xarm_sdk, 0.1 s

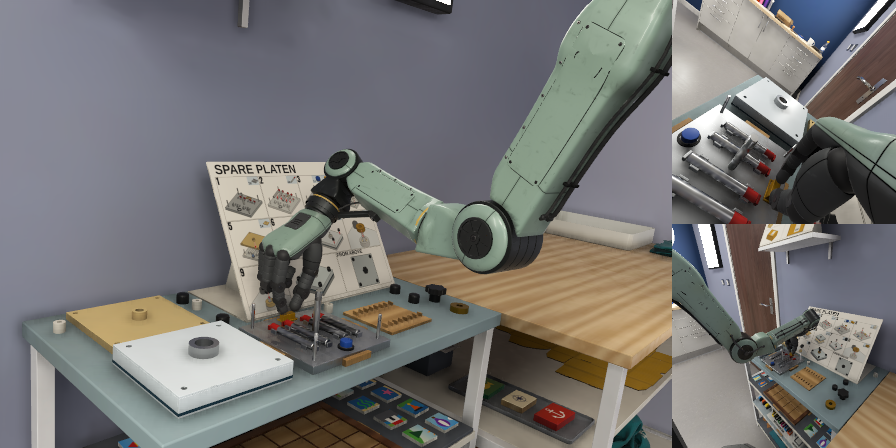R 560 109 45, 0 5 -100, -5 100 5, 1, tips 20 41 148, 22 70 150, 8 52 87, -13 48 78. Base. Camera -190 691 377, 73 -66 -19, -65 -75 9
arm.set_servo_cartesian([559.6, 108.6, 45.2, 177.3, 0.2, -177.3])
arm.set_gripper_position(6)
arm.move_thumb(20.0, 41.2, 147.8)
arm.move_index(21.8, 70.0, 149.7)
arm.move_middle(7.9, 52.3, 87.4)
arm.move_ring(-13.4, 48.3, 77.7)
base.move(0.0, 0.0, 0.0)

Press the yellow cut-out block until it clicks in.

arm.set_servo_cartesian([559.9, 108.6, 46.2, 177.2, 0.2, -177.3])
arm.set_gripper_position(151)
arm.move_thumb(19.3, 28.5, 149.0)
arm.move_index(19.7, 84.3, 149.8)
arm.move_middle(7.8, 52.0, 89.1)
arm.move_ring(-13.4, 48.4, 79.8)
base.move(-0.2, 0.0, 0.0)
